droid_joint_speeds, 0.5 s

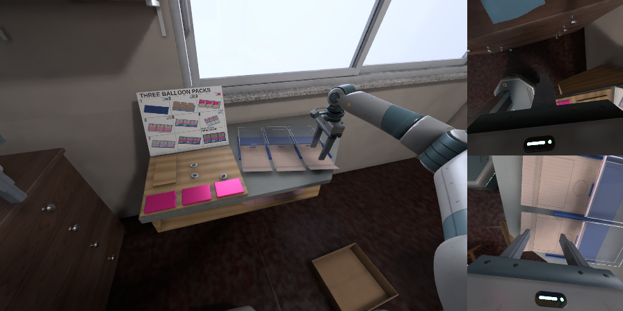R joints 81 55 -78 74 -96 93 -65, 677 -493 63, 1 1 -100, 99 -12 1, 79. L joints 96 76 -74 115 -80 108 -50, 468 467 212, 0 0 -100, 100 0 0, 0. Torso joints 584. Base. Head -9 40. Camera 138 -14 558, 75 -12 -65, -16 -99 0

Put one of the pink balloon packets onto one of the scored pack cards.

[0.00, -0.11, -0.03, 0.51, 0.03, 0.04, 0.51, 0.26, 0.00, 0.00, 0.00, 0.00, 0.00, 0.00, 0.00, 1.00, 0.000, 0.000, 0.000, 0.000, 0.00, 0.00]
